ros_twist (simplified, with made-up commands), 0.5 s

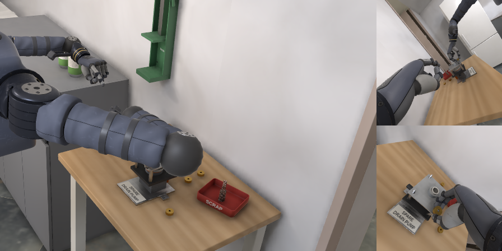R 453 -173 134, -1 0 -100, 99 14 -1, 17, tips 15 31 124, 24 61 125, 6 63 124, -10 43 55, -22 42 51. L 501 222 201, 3 -64 -77, -3 77 -64, 0, tips 32 -78 95, 29 -109 121, 6 -40 64, -10 -38 59, -22 -37 55. Camera -303 -1082 958, 61 62 -50, 76 -64 12

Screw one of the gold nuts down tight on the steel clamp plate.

right_twist: {linear: {x: -0.001, y: -0.001, z: 0.000}, angular: {x: 0.00, y: 0.00, z: -2.07}}
right_gripper: {position: 0.002}
right_thumb: {thumb_x: 0.000, thumb_y: 0.000, thumb_z: 0.000}
right_index: {index_x: 0.000, index_y: 0.000, index_z: 0.000}
right_middle: {middle_x: 0.000, middle_y: 0.000, middle_z: 0.000}
right_ring: {ring_x: 0.000, ring_y: 0.000, ring_z: 0.000}
right_little: {little_x: 0.000, little_y: 0.000, little_z: 0.000}
left_twist: {linear: {x: 0.000, y: 0.000, z: 0.000}, angular: {x: 0.00, y: 0.00, z: 0.00}}
left_gripper: {position: 0.000}
left_thumb: {thumb_x: 0.000, thumb_y: 0.000, thumb_z: 0.000}
left_index: {index_x: 0.000, index_y: 0.000, index_z: 0.000}
left_middle: {middle_x: 0.000, middle_y: 0.000, middle_z: 0.000}
left_ring: {ring_x: 0.000, ring_y: 0.000, ring_z: 0.000}
left_little: {little_x: 0.000, little_y: 0.000, little_z: 0.000}
